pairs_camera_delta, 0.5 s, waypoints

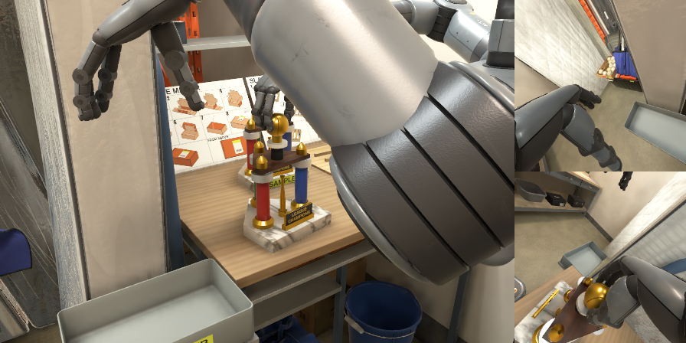R 46 -114 913, 3 92 39, -72 29 -63, 48, tips 17 14 124, 26 79 124, 6 79 125, -13 41 58. L -134 -83 481, 3 92 39, 100 -4 0, 96, tips 17 13 122, 29 -106 123, 6 -107 125, -18 -107 121. Base. Camera 509, -3 -93 -38

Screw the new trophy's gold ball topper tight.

R: position x=-1 y=-1 z=+1 rotation rx=+1.4 ry=+46.3 rz=+19.4 grip=-15 thumb thumb_x=+0 thumb_y=+6 thumb_z=-1 index index_x=+0 index_y=-5 index_z=+0 middle middle_x=+0 middle_y=-5 middle_z=-1 ring ring_x=+0 ring_y=+1 ring_z=-1 | L: position x=-1 y=+0 z=+1 | base forward=+0 left=+0 turn_left=+0.0
